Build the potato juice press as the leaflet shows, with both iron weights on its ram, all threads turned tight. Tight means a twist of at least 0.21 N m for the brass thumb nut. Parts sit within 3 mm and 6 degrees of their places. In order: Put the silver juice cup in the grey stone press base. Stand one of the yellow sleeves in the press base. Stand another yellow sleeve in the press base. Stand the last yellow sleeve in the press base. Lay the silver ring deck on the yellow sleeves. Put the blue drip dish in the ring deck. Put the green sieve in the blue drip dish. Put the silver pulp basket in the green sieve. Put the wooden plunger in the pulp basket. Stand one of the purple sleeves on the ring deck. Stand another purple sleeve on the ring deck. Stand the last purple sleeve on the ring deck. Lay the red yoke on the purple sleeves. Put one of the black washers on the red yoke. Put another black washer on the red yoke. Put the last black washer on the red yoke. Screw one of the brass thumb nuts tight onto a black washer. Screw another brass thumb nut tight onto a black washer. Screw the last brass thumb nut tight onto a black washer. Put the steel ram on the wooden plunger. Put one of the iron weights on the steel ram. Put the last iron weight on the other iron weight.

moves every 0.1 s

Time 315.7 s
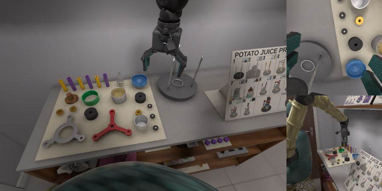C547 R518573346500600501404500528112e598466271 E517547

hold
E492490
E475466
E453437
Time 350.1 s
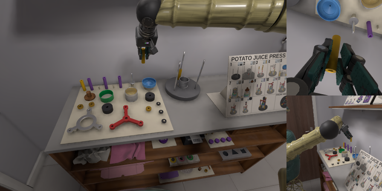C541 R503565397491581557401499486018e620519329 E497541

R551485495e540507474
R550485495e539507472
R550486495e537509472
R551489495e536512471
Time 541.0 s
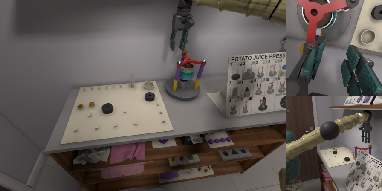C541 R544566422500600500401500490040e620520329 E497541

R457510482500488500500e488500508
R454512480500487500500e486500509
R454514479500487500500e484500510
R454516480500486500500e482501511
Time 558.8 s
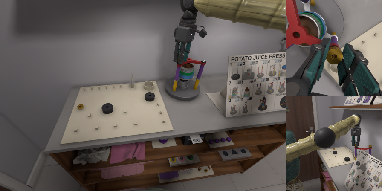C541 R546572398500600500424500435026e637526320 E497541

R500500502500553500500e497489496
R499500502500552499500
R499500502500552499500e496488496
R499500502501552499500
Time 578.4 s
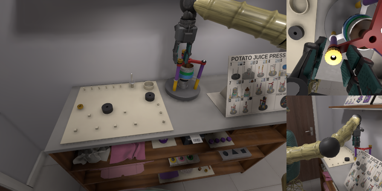C541 R546573399500600500599500511039e638540326 E497541

R499500499500449501500
R500500499500452500500e500508503
R499500500500469500500
hold
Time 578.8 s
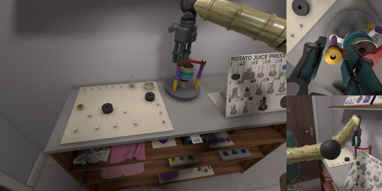C541 R546573399500600500578500562039e638543327 E497541

hold
R500499499
hold
hold
R499500500500500500478
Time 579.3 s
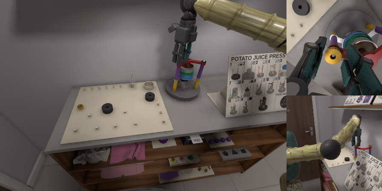C541 R546573399500600500578500562039e638543327 E497541

hold
hold
hold
hold
hold
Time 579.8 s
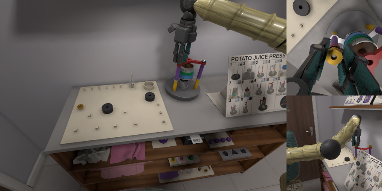C541 R546573399500600500578500562026e638543327 E497541

R501499501500512499500
R501499501500532499500e501497498
R501499500500546499500
R501499500500551499500e500492497
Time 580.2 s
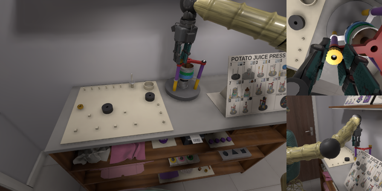C541 R546573399500600499598500518026e638541326 E497541

R500499500500552499500
R500499500500553499500e500490496
R500499500500553499500e499491497
R500499500500552499500
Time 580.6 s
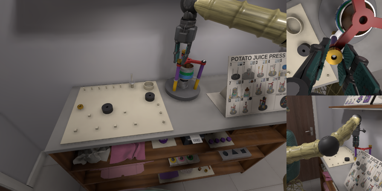C541 R546573399499600500582500443026e638538325 E497541

R500499500500551499500e499491497
R499499501500551499500
R499499501500552499500e498490497
R499500501500551499500
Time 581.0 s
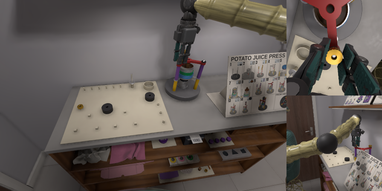C541 R546573399500600500519500402026e638533323 E497541

R499500501500551499500e498491497
R499500501500551500500
R499500502500552500500e498490497
R499500502500552500500
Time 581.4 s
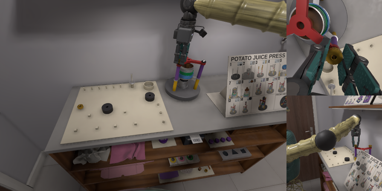C541 R546573398500600500445500416026e637529321 E497541

R499500502500551500500e497489497
R499500502500552500500
R499500502500552500500e497489496
R499500502500552499500e497491497
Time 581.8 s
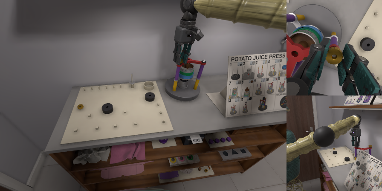C541 R546573398500600500403499478026e636524319 E497541

R499500502500541499500
R500500502501520500500
R500499501501506500500
hold
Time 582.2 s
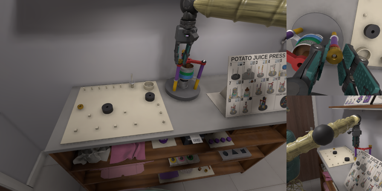C541 R546573398500600500400500505026e636522318 E497541

hold
R500499501500510500500
R500499501500517500500
R500499501500513500500
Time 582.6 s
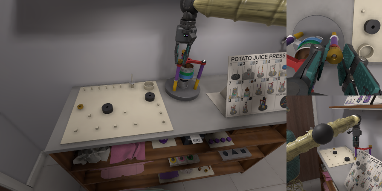C541 R546573398500600500402500519026e635520318 E497541

hold
hold
R500499501501502500514
hold
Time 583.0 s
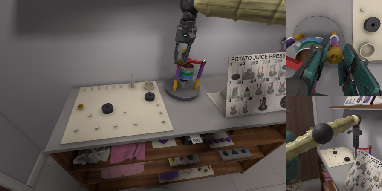C541 R546573398500600500402500522032e635520318 E497541

hold
R499500501500500500500
hold
hold
hold
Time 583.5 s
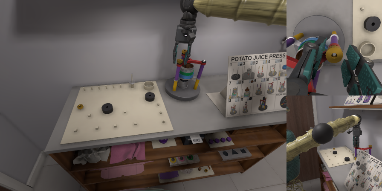C541 R546573399500600500402500522040e635520318 E497541

R498489499e498499501
R494480498500498500500e495495501
R483481495500495500500e489491504
R472489493500492500500e485492508
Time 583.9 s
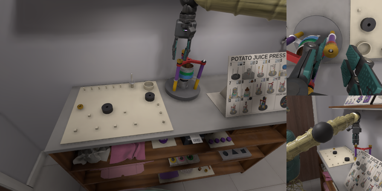C541 R543567398499600500402499519040e633518318 E497541

R470496493500491499500e484495510
R472500494500492500500e485496510
R467503492500490500500e483497512
R458507490500487500500e478497515
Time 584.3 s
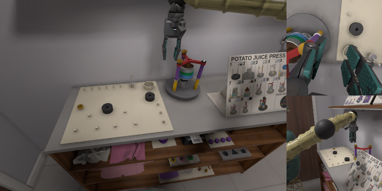C541 R530567395500600500400500505040e626516323 E497541

R451512489500486500500e474498518
R450514488500486500500e472500519
R451516488500485501500e471501519
R451517488500485501500e469503520
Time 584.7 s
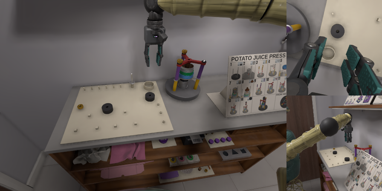C541 R509572390500600500401500483040e613515331 E497541

R450517488500485501500e468504520
R450517488500485500500e466504519
R451517488500486500500e464504518
R450518488500486501500e463506518
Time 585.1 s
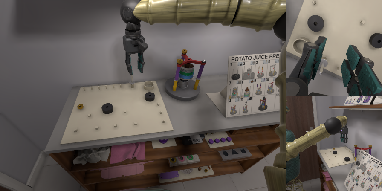C541 R487580384501600500408501462040e598517339 E497541

R450518488500485501500e463507517
R451518488500485501500e462508516
R451517488500485501500e460509515
R451517489500486501500e459510514
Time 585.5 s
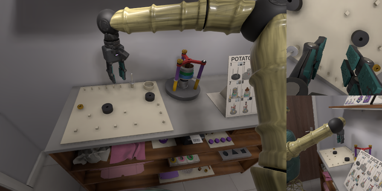C541 R466588379500600500419500442040e581520346 E497541

R451517489500486501500e458511513
R451518488500485500500e457511511
R450518488501485500500e456512509
R450518488501486501500e456513508
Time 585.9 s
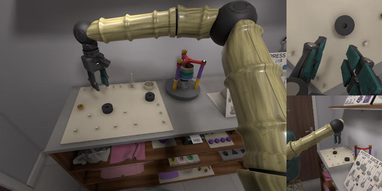C541 R444595374501600500434500425040e561525351 E497541

R451518488500486501500e456514506
R452519489500485501500e455515505
R454522490500486501500e457518504
R458525490500488501500e460517502
